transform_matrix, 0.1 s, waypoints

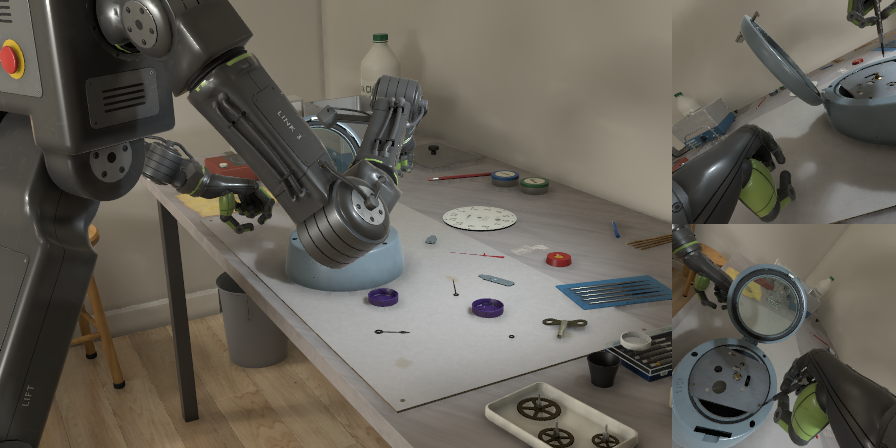R 460 -210 134, 7 6 -100, 76 65 9, 0, tips 17 36 106, 19 53 109, 6 45 63, -10 43 56, -22 42 51. L 450 78 26, 22 -29 -93, -91 29 -31, 3, tips 17 -34 107, 18 -60 107, 6 -43 74, -10 -40 66, -21 -39 59. Base. Camera -620 -997 554, 73 60 -33, 62 -78 -4
right matrix: -0.651 0.756 0.074 0.460 0.759 0.648 0.057 -0.210 -0.005 0.094 -0.996 0.134; gripper: 0.000; thumb: 0.017 0.036 0.106; index: 0.019 0.053 0.109; middle: 0.006 0.045 0.063; ring: -0.010 0.043 0.056; little: -0.022 0.042 0.051
left matrix: -0.360 -0.906 0.223 0.450 -0.911 0.290 -0.292 0.078 0.200 -0.308 -0.930 0.026; gripper: 0.003; thumb: 0.017 -0.034 0.107; index: 0.018 -0.060 0.107; middle: 0.006 -0.043 0.074; ring: -0.010 -0.040 0.066; little: -0.021 -0.039 0.059
base: 0.000 0.000 0.000

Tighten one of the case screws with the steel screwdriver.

right matrix: -0.704 0.707 0.071 0.462 0.710 0.701 0.070 -0.209 0.000 0.100 -0.995 0.133; thumb: 0.019 0.047 0.100; index: 0.021 0.042 0.101; middle: 0.006 0.044 0.063; little: -0.021 0.041 0.052
left matrix: -0.349 -0.912 0.216 0.450 -0.915 0.282 -0.288 0.078 0.201 -0.298 -0.933 0.025; ring: -0.010 -0.040 0.065
base: 0.000 0.001 0.000
